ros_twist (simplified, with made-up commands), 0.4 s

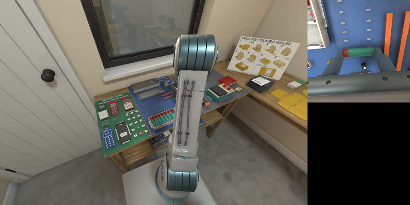R 467 -238 26, 0 0 -100, 100 8 0, 64. Base. Camera -2 121 586, 64 -25 -72, -37 -93 0

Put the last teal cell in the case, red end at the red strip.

twist: {linear: {x: 0.000, y: 0.000, z: 0.021}, angular: {x: 0.00, y: 0.00, z: 0.00}}
gripper: {position: 0.053}
cmd_vel: {linear: {x: 0.000, y: 0.000}, angular: {z: 0.000}}
